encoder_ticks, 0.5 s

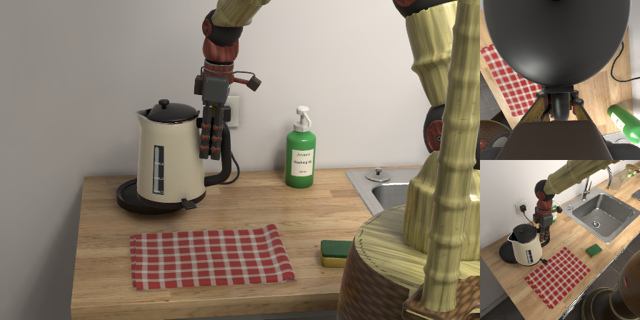R joints 17 27 31 75 5 44 -52, 676 -178 1093, 7 4 -100, 52 -85 0, 17. Torso joints 409. Camera -362 1112 1746, 55 -74 -38, -80 -60 2
2242,2357,2395,2901,2106,2547,1453,17,409

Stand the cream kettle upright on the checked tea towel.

2219,2193,2473,3095,2130,2442,1451,0,409
